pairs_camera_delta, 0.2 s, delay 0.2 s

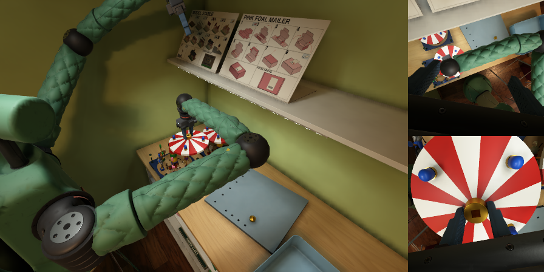R -89 -3 1177, 4 82 57, 73 -42 55, 35. L -63 -418 834, 36 82 43, 5 45 -89, 110. Base. Camera 968, -4 -82 -58

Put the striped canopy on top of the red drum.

R: position x=-86 y=-48 z=+23 rotation rx=+0.5 ry=+1.0 rz=+0.7 grip=-10 | L: position x=-1 y=+0 z=+1 | base forward=+0 left=+0 turn_left=+0.0
